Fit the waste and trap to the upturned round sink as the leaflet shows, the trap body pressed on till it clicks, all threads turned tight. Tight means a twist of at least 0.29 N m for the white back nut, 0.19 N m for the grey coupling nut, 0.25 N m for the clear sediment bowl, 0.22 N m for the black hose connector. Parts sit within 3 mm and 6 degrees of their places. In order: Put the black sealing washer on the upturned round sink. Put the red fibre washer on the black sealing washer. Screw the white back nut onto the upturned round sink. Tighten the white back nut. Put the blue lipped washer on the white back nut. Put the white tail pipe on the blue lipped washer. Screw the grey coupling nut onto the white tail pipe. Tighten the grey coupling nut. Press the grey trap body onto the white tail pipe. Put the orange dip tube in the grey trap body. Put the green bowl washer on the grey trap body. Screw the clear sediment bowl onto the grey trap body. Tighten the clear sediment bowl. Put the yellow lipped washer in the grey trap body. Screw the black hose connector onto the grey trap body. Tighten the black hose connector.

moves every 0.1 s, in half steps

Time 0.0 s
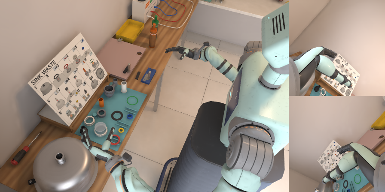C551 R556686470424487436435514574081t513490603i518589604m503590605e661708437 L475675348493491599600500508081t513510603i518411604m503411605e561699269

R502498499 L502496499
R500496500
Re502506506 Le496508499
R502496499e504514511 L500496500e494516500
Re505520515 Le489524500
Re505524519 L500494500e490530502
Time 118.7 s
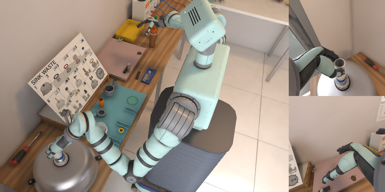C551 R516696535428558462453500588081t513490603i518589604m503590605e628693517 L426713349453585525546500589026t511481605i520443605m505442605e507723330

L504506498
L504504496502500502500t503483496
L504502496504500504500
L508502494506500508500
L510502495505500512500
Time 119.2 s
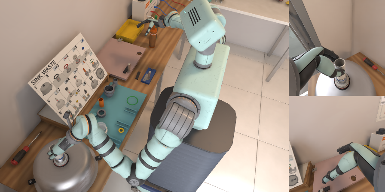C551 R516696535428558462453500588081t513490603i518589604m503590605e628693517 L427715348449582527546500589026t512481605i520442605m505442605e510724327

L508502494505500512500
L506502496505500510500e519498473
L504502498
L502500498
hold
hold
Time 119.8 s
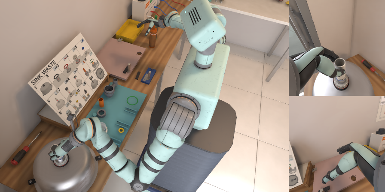C551 R516696536428558462453500588081t513490603i518589604m503590605e628693517 L428715348444578529546500589026t513481605i520442605m505443605e514724322

Lt500492498i500505499m500504499
Lt500501500i500501500m500501500
Li500499500m500499500
Lt500501500i500498500m500498500
Lt500501500i500497500m500497500
Lt500502500i500497500m500497500
Lt500506500i500493500m500493500
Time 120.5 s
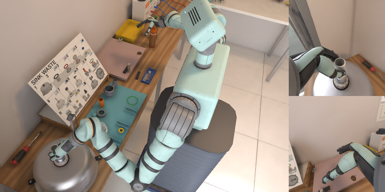C551 R516696535428558462453500588081t513490603i518589604m503590605e628693517 L427716348445578529546500589032t513484605i520439606m505439605e514724322

Lt500505500
Lt500503500
hold
hold
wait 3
L508490494
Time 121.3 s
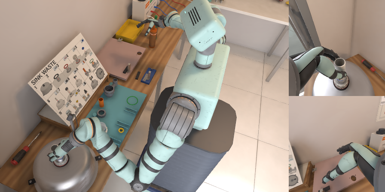C551 R516696535428558462453500588081t513490603i518589604m503590605e628693517 L428715348445578529546500589042t513488605i520433606m505434606e514724322

L517476489
L525464485
L531454484
L527462485
L514482493
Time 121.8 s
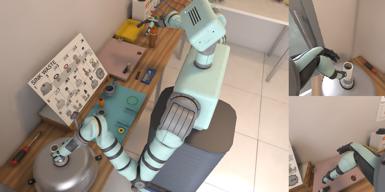C551 R516696535428558462453500588081t513490603i518589604m503590605e628693517 L434707345444578529546500589042t513488605i520433606m505434606e515725325

Le498498496
hold
hold
L515494529500502500500t500505500i500496500m500495500
L531494560500504500500t500509500i500491500m500491500
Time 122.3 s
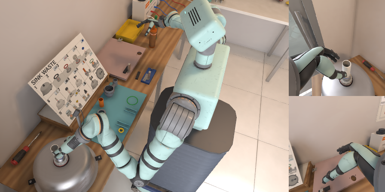C551 R516696535428558462453500588081t513490603i518589604m503590605e628693517 L436706349445578529547500588046t513490605i520431606m505431606e514726327

L540512578500504498500e514520549
L544534582500506498500e526520535
L544544582500506498500e533518526
L544548582500506498500e533516526
L544548580500506498500e540518534
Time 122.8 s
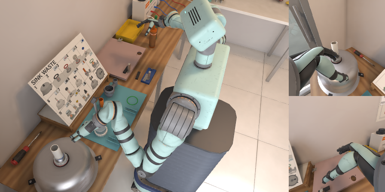C551 R516696536428558462453500588081t513490603i518589604m503590605e628693517 L448717373447579531551500586059t513497605i520425606m505425605e521731338

L544550580500506500500e540516534
L544548582502506500500e531510528
L544548582502506498500e523508523
L542548580502508498500
L542548580502508498500
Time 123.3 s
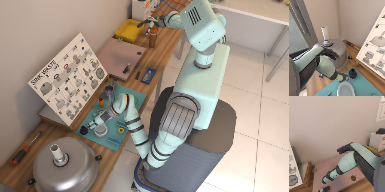C551 R516696536428558462453500588081t513490603i518589604m503590605e628694517 L459731396449579534556500583059t513497605i520425606m505425605e529734346

L540548580500506498500e514504535
L538550580500506496500e508502536
L534554580498506494500e504500540
L526556575498506494500e500496542
L513556563498506496500e490494534
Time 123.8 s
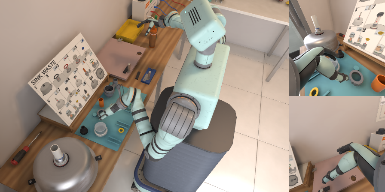C551 R516696536428558462453500588081t513490603i518589604m503590605e628693517 L468747419453581535559500580059t513497605i520425606m505425605e531734357

L500552546498504496500e485494525
L497530524e487498513
Le496500502
hold
hold
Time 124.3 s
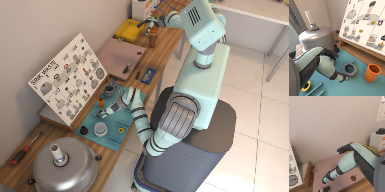C551 R516696536428558462453500588081t513490603i518589604m503590605e628693517 L468753424455582535560499580059t513497605i520425606m505425605e529733360

L490516505
L479536515
L477542517
L477540515
L483530511
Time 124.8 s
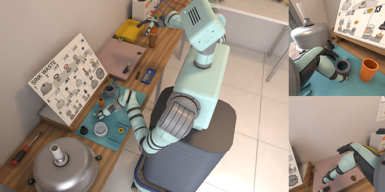C551 R516696536428558462453500588081t513490603i518589604m503590605e628694517 L462763428455582535560500580059t513497605i520425606m505425605e524732363

L490518505
L496508502
hold
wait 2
Lt500496500i500504500m500505500
hold
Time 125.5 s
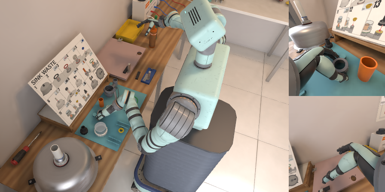C551 R516696536428558462453500588081t513490603i518589604m503590605e628694517 L461765429455582535560499580059t513496605i520425606m505425605e523732364

hold
Lt500496500i500504500m500505500
Lt500496500i500504500m500505500
Lm500505500
Lt500497500i500504500m500505500
Lt500501500i500504500m500501500
Li500501500
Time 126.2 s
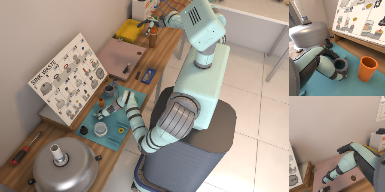C551 R516696536428558462453500588081t513490603i518589604m503590605e628694517 L461765429455582535560499580048t513491605i520431606m506431606e523732364

Lt500494499i500502499m500503499
Lt501487499i500504500m499506499
Lt501482498i500507499m499509498
L500490498t501484498i500508499e492498498
L500478498t501484498i500510499m500510498
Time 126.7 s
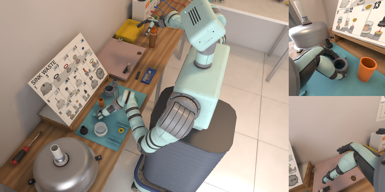C551 R516696536428558462453500588081t513490603i518589604m503590605e628694517 L461764429455582535561499580045t513489605i520432605m505432605e522731363

L500464498m500510498
L502454498i499509499
L502460498t500483497
L500480498
hold
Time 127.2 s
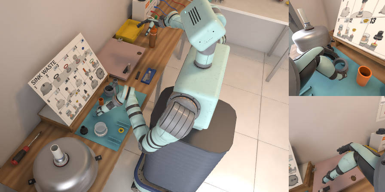C551 R516696536428558462453500588081t513490603i518589604m503590605e628694517 L461756429455582535561499580045t512490604i520432605m505432605e524731365

hold
hold
L495464484498496500500
L488430465498492498500e504500506
L481422449498488498500e502500504
L473424437498486498500e502500506
